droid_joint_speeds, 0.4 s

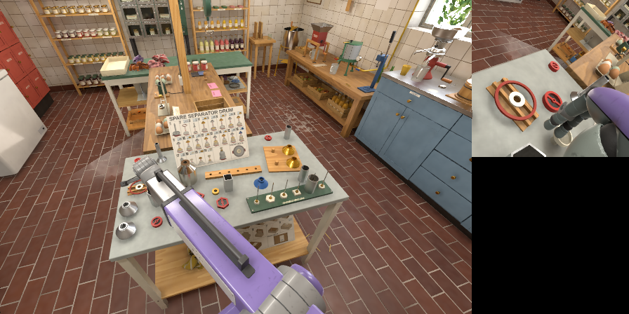R joints -9 88 96 -11 -52 18, 733 90 125, 0 0 -100, 99 -10 0, 62, tips 15 9 122, 24 86 123, 6 86 123, -9 31 78, -18 32 70. Torso joints 686. Base. Camera 25 124 833, 61 -43 -67, -57 -82 0

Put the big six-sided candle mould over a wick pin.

[0.00, -0.16, 0.000, -0.02, 0.15, 0.04, 0.34, 0.000, 0.000, 0.000, 0.000, 0.000, 0.000, 0.000, 0.000, 0.000, 0.000, 0.000, 0.000, 0.000, 0.000, 0.000, 0.000, 0.000, 0.000, 0.000]
